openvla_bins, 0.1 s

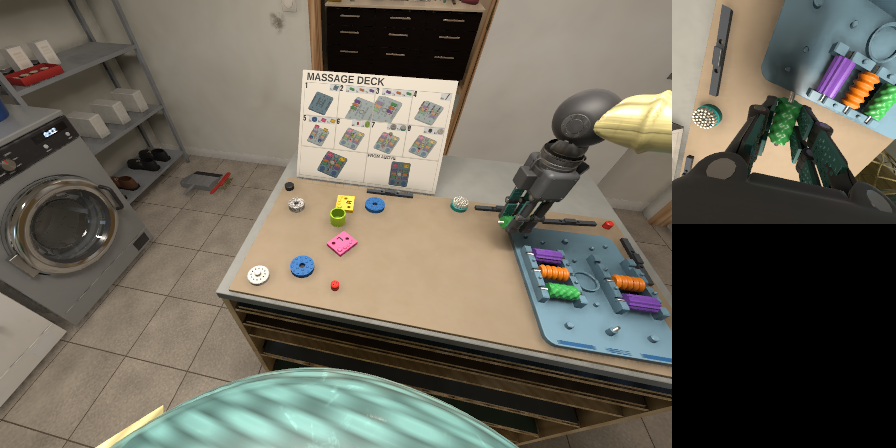R 399 -11 615, 0 68 73, -3 73 -68, 28. Camera 537, 0 -69 -73

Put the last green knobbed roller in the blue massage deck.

149 134 122 129 132 133 43
